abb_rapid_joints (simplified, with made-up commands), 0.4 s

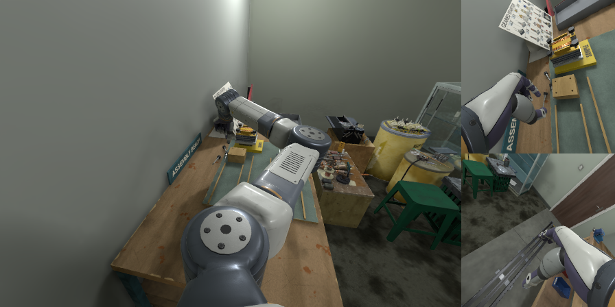R joints 96 15 -73 84 -120 94 -117, 625 1 272, 0 0 -100, 100 0 0, 96, tips 15 -12 123, 21 106 124, 4 106 125, -13 107 122, -28 104 102. L joints 88 45 83 80 -68 -67 -32, 140 853 161, 1 -1 -100, 9 -100 1, 15, tips 15 -25 124, 15 -68 125, 7 -43 74, -10 -40 66, -21 -39 59. Torso joints 667. Base. Head 83 31. Camera 61 89 552, 10 85 -52, 99 -12 0
T_ROB_R: MoveAbsJ [96.5,14.6,-73.2,83.5,-120.2,94.0,-116.6], v10, fine, tool0;
T_ROB_R: g_MoveTo 96.0;
T_ROB_R: Set_thumb [14.9,-12.0,123.1];
T_ROB_R: Set_index [21.1,105.6,124.2];
T_ROB_R: Set_middle [3.9,106.3,125.3];
T_ROB_R: Set_ring [-12.5,106.7,121.6];
T_ROB_R: Set_little [-28.1,104.4,102.2];
T_ROB_L: MoveAbsJ [87.7,44.8,82.7,80.3,-68.0,-67.3,-31.8], v10, fine, tool0;
T_ROB_L: g_MoveTo 15.4;
T_ROB_L: Set_thumb [14.8,-25.4,124.2];
T_ROB_L: Set_index [15.5,-68.3,124.8];
T_ROB_L: Set_middle [6.6,-43.3,73.8];
T_ROB_L: Set_ring [-9.9,-39.8,65.7];
T_ROB_L: Set_little [-21.2,-38.7,59.5];
Set_torso [667.5];
Set_base [0.0,0.0,0.0];
Set_head [83.1,31.5];

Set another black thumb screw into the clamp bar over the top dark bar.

T_ROB_R: MoveAbsJ [96.5,14.7,-73.2,83.6,-120.2,94.0,-116.6], v10, fine, tool0;
T_ROB_L: MoveAbsJ [81.1,51.3,89.7,66.8,-80.1,-62.9,3.8], v200, fine, tool0;
T_ROB_L: g_MoveTo 15.8;
T_ROB_L: Set_thumb [14.9,-25.1,124.2];
T_ROB_L: Set_index [15.3,-68.2,125.2];
T_ROB_L: Set_middle [6.5,-43.6,73.2];
T_ROB_L: Set_ring [-9.9,-39.9,65.3];
T_ROB_L: Set_little [-21.0,-38.9,58.7];
Set_base [0.1,0.0,0.0];
